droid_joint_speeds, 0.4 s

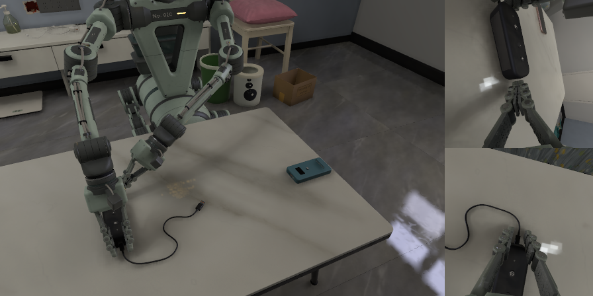R joints 86 24 -106 26 104 -56 0, 836 -355 34, 40 1 -92, 1 -100 0, 24. L joints 75 -11 -99 45 117 -24 42, 650 -337 33, 23 -80 -56, 0 -57 82, 0. Torso joints 68. Camera 1332 -316 688, -71 32 -62, 40 92 2

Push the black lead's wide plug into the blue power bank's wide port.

[0.14, 0.07, -0.05, 0.15, -0.02, -0.09, 0.10, 0.79, 0.30, 0.56, -0.08, 0.74, -0.03, -0.11, -0.17, 0.66, 0.003]
